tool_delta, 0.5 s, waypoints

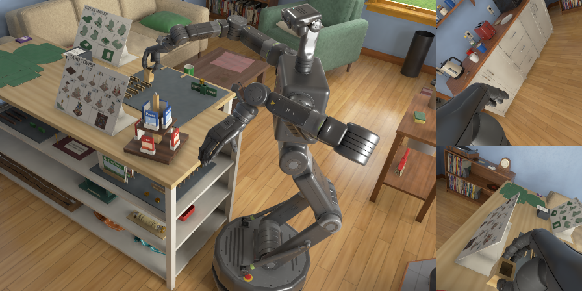R -258 852 1677, -22 96 -20, -81 -7 58, 27, tips 14 24 124, 24 65 126, 6 67 125, -10 43 56, -22 42 51. L 54 767 972, 0 100 0, 89 0 45, 96, tips 15 12 123, 21 -106 124, 4 -106 125, -13 -107 122, -28 -104 102. Base. Camera 1183, 4 60 80, 100 -7 0

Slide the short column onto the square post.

R570405473501509481485t502516497i498490497m500496499r500499500l501499500 L500500499500500501500 B500500500
